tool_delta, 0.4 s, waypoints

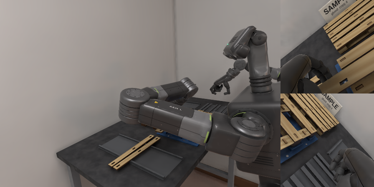R 490 376 1151, 0 100 0, -91 0 41, 27, tips 16 18 107, 16 76 108, 6 44 74, -10 40 66, -22 39 59. L 121 401 856, 2 100 2, 76 0 -65, 32, tips 16 -23 125, 23 -70 125, 6 -70 125, -10 -43 56, -22 -42 51. Base. Camera 502, -2 27 96, 100 8 0

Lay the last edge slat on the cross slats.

R500500500500500500501t500500500i500500500m500500500r500500500l500499500 L628583502499502501485t500490498i500504499m499506498r500500500l501501501 B500500500
